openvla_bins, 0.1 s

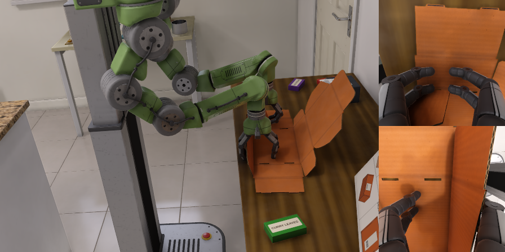R 243 97 1489, 12 86 49, -99 6 13, 82, tips 18 -49 146, 18 49 146, -18 47 146, -18 -59 146. L 302 -14 1681, 10 86 50, 99 -4 -13, 24, tips 19 20 131, 18 -20 130, -18 -21 131, -18 20 130. Base. Camera 849, -11 -87 -49

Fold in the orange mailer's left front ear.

129 128 128 128 128 128 54 128 132 127 128 123 127 128 123 127 128 134 127 128 134 119 128 128 128 49 128 128 128 128 128 128 128 128 128 128 128 128 128 128 128
